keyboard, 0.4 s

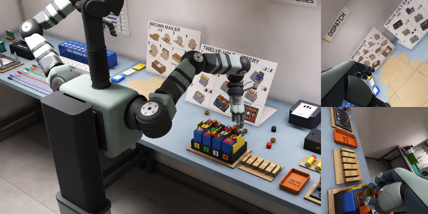R 266 948 1481, 0 100 0, -7 0 -100, 14, tips 13 27 104, 20 54 105, 5 53 105, -9 36 47. L -279 687 1843, 0 100 0, -63 0 -78, 81, tips 13 10 103, 18 -89 104, 3 -89 105, -11 -90 102. Base. Camera 1087, -3 50 87, 100 6 0

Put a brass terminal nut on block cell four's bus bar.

R> a2 f2 w1 x14
